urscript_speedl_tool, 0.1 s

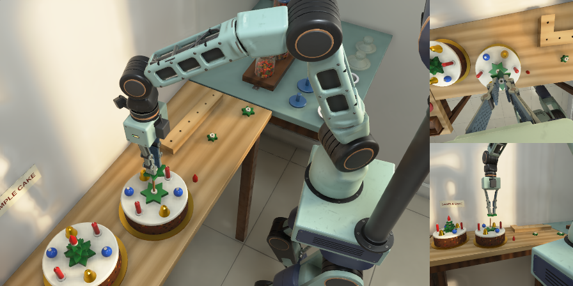R -149 832 653, 0 100 0, 39 0 92, 15. Camera 1018, 1 75 66, 100 -1 0

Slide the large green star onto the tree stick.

speedl(in_tool([-0.001, -0.020, 0.035, 0.00, 0.00, 0.00]), a=5)
rq_move(233)
